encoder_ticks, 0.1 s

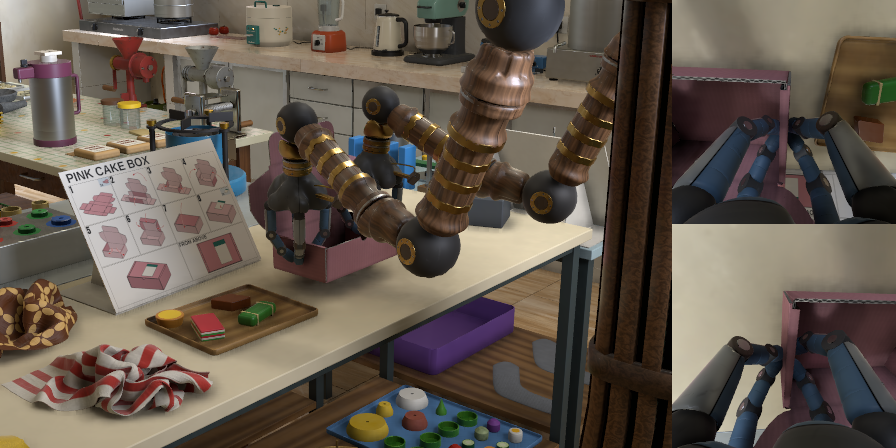R joints -8 19 -3 99 4 -113 -33, 661 -116 81, 6 7 -100, 69 72 9, 12, tips 0 -12 173, 24 -2 173, 1 19 173, -11 -3 174. L joints -12 18 0 99 3 -113 -31, 658 111 81, 6 -7 -100, -72 69 -9, 12, tips 0 18 177, 13 -1 177, 1 -13 178, -14 3 177. Torso joints 443. Base. Camera -674 1507 734, 63 -72 -29, -75 -66 0
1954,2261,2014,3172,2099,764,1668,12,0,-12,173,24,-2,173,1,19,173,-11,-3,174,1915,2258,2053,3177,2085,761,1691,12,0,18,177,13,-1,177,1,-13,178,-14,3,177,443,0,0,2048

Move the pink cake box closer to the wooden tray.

1955,2259,2016,3165,2107,774,1663,0,-3,4,162,15,-7,168,-4,5,164,12,0,157,1914,2256,2056,3169,2092,773,1699,0,3,0,165,-9,13,162,-10,10,163,4,-13,165,443,0,0,2048
